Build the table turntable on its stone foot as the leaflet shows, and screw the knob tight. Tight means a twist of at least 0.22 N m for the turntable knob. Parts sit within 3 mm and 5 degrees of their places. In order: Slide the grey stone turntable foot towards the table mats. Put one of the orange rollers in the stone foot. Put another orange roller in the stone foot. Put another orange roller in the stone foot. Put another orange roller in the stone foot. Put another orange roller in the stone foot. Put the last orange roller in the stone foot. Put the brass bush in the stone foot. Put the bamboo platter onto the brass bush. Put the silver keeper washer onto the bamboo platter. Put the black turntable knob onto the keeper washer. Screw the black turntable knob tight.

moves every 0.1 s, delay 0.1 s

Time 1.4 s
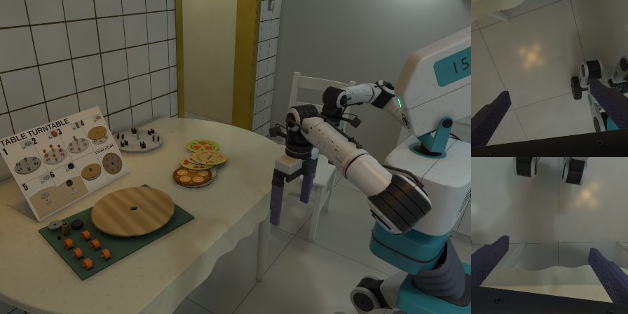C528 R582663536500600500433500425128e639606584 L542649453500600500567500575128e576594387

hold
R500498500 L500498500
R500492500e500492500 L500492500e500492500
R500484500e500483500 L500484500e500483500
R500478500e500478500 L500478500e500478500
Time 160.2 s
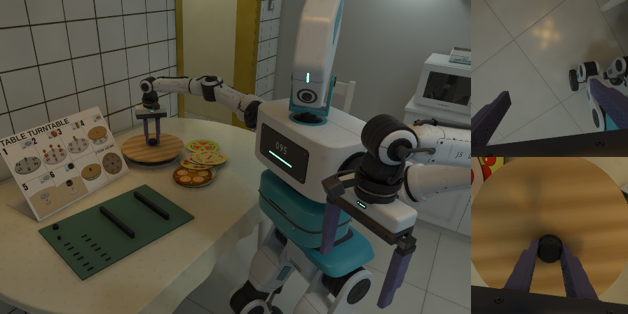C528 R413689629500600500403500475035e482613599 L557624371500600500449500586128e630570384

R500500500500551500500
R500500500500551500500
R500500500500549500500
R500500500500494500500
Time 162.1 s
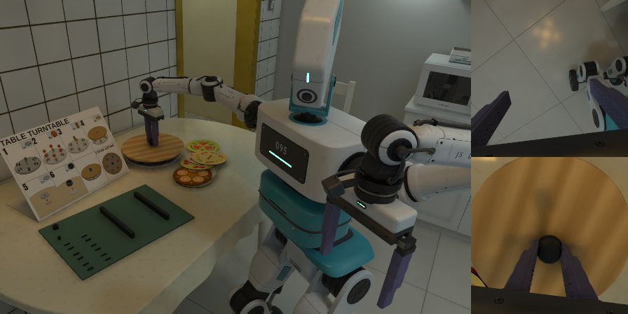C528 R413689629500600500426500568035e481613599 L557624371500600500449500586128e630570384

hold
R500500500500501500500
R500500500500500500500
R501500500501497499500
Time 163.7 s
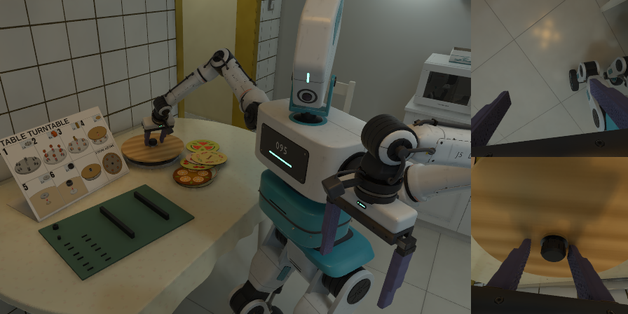C528 R413689631468582547417500444060e492585599 L557624371500600500449500586128e630570384

R498500497503488504464
hold
R499500500500499500500
R500500500
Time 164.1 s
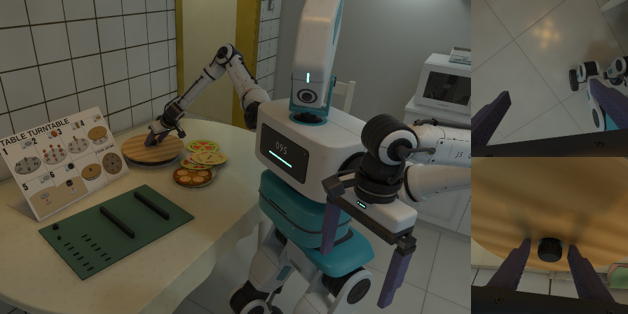C528 R412689630452576544432500427059e496583599 L557624371500600500449500586128e630570384

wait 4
R501500500500500500510
R501500500500500500508
hold
hold
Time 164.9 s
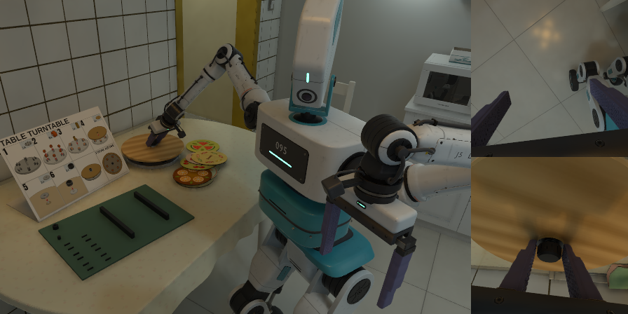C528 R412689630453577543432499427042e496583599 L557624371500600500449500586128e630570384

R500500500
hold
R500499500
R501498499
R501497499
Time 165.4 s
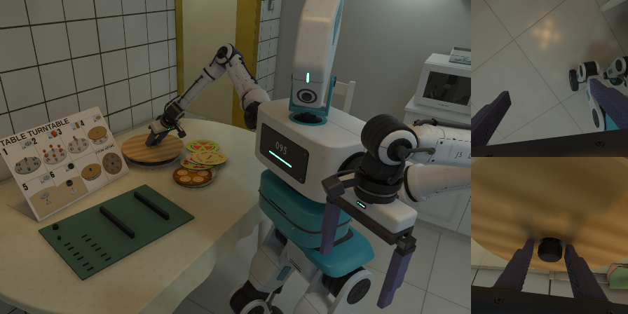C528 R412689630453577543432500427050e496582599 L557624371500600500449500586128e630570384

R501498498
R501498499
R500499500
hold
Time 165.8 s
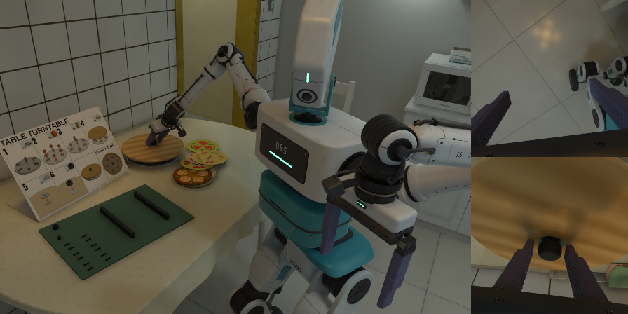C528 R413688629453577543432499427050e497581599 L557624371500600500449500586128e630570384

hold
R500500500500500500474
hold
hold
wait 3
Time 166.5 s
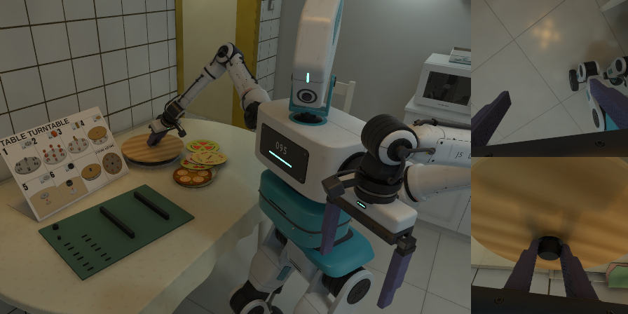C528 R413688629452577543432499426035e497581599 L557624371500600500449500586128e630570384

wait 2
R500500501
R498500503
R494500507
R487500513
R479500520
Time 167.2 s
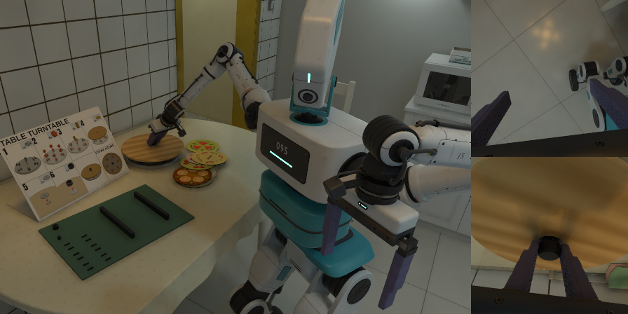C528 R413688629453578542432499426035e496581599 L557624371500600500449500586128e630570384

R473499526
R470499529
R471499528
R474499525
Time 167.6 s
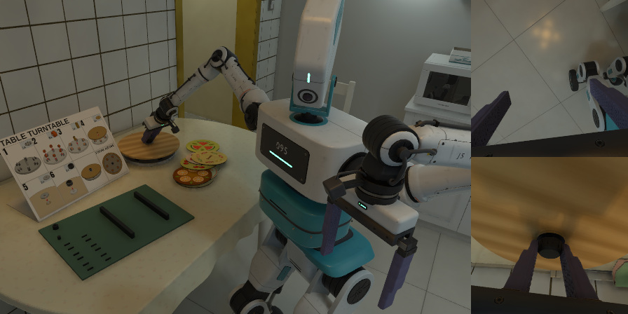C528 R405688637454578542432500427035e491585598 L557624371500600500449500586128e630570384

R471499527
R500502500500500500500
hold
hold
hold
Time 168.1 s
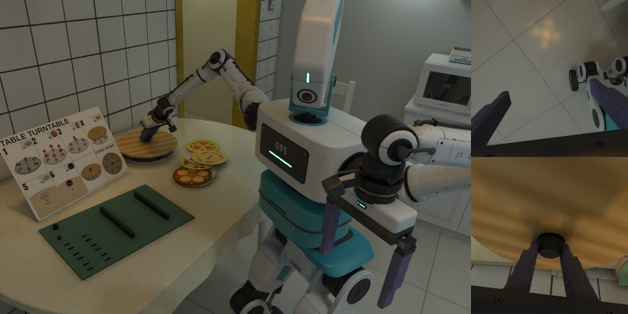C528 R402688639454578543432500427035e490587598 L557624371500600500449500586128e630570384

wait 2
R498502502
R496501503
R495501505
R493501506500500500500
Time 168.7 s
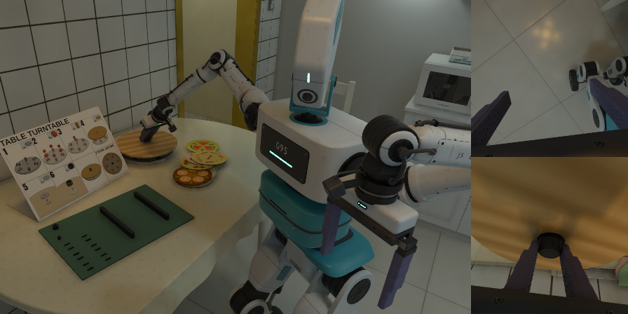C528 R402688639454578543432500427035e489588598 L557624371500600500449500586128e630570384

R491500508
R489500509
R488500511
R499502501500500500500
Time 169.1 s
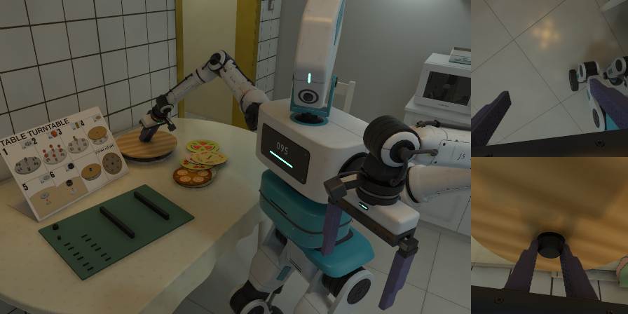C528 R402688640456579542432500427035e489589599 L557624371500600500449500586128e630570384

R501502499501500501500
hold
hold
L500500500
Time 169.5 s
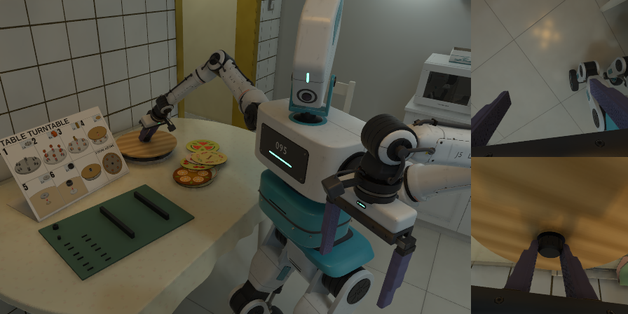C528 R401688640455578542432500427035e489588599 L557624371500600500449500586128e630570384

R501502499
R501501499
R499499500500500500500
R498497501
R497495502
R496493503
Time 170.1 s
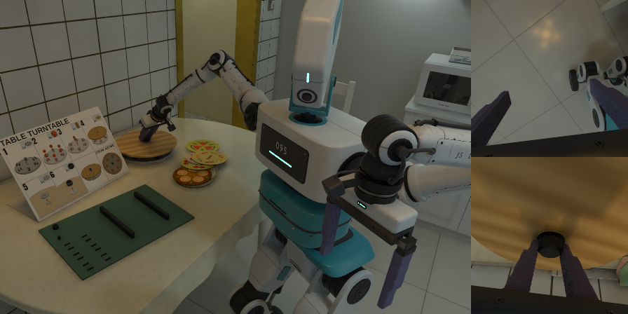C528 R401688640455579542432500427035e489588599 L557624371500600500449500586128e630570384

R494492505 L500500500
R492492506
R490492508
R490492509
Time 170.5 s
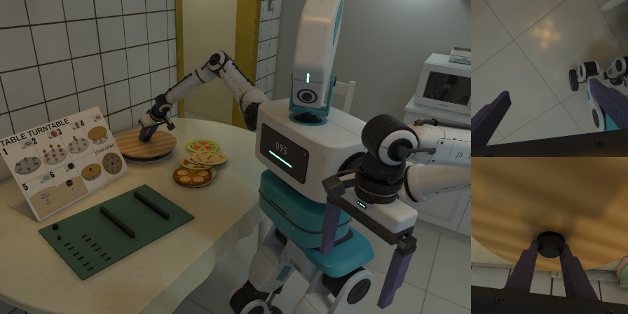C528 R401688640456580541432500427035e489589599 L557624371500600500449500586128e630570384

R490492509
R490492508
R490492509
R489492509
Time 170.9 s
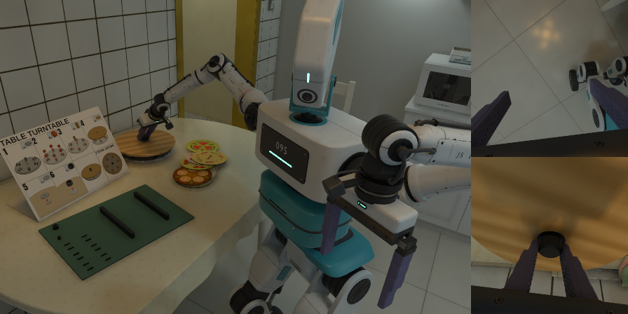C528 R399688642456580541432500427035e488591599 L557624371500600500449500586128e630570384

R489492509
R490492508
R490492508
R490492508
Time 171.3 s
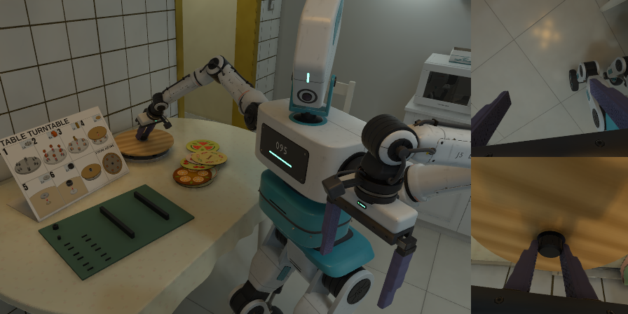C528 R397688644456580541432500427035e488594600 L557624371500600500449500586128e630570384

R490492508
R491492508
R490492508
R490492508
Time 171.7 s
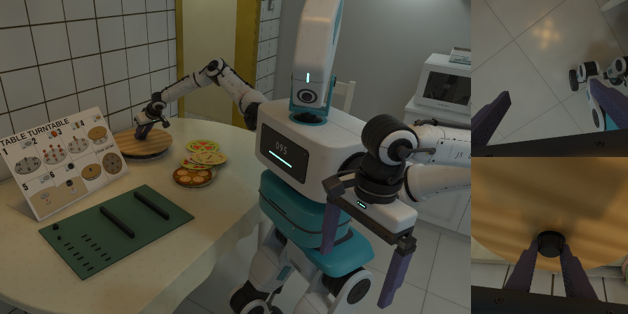C528 R395688646456580541432500427035e487596600 L557624371500600500449500586128e630570384

R490492508
R490492508
R490492508
R491492507
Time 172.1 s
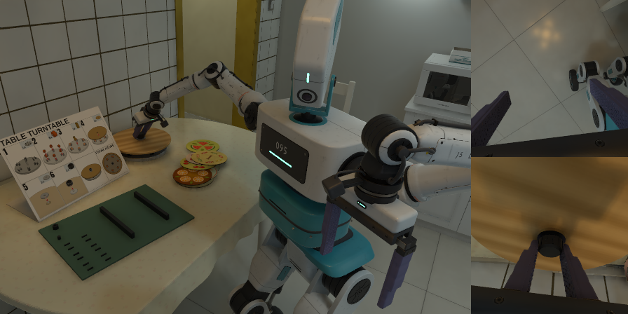C528 R393688647456580542432500427035e486599600 L557624371500600500449500586128e630570384

R490492508
R490492508
R490492508
R490492508
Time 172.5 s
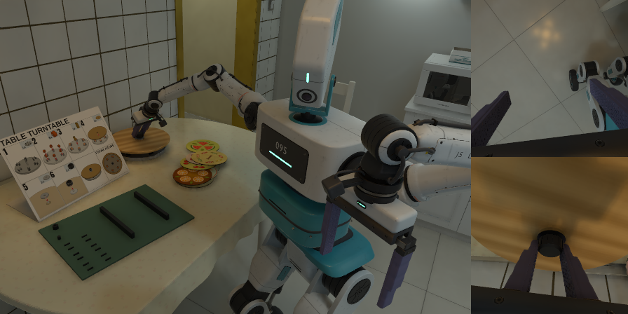C528 R391688649456580541432500427035e485602600 L557624371500600500449500586128e630570384

R490492507
R490492507
R490492508
R490492508
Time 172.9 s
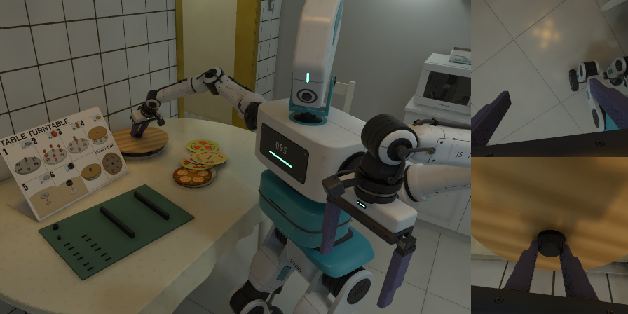C528 R389688651456580542432500427035e484605600 L557624371500600500449500586128e630570384

R491492507
R491492508
R491492507
R491492508
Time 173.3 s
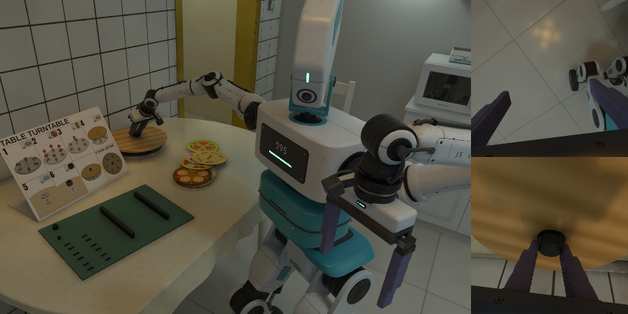C528 R387688652456580542432501427035e483609600 L557624371500600500449500586128e630570384

R491491507
R491491507
R491491507502499503500
R493492506
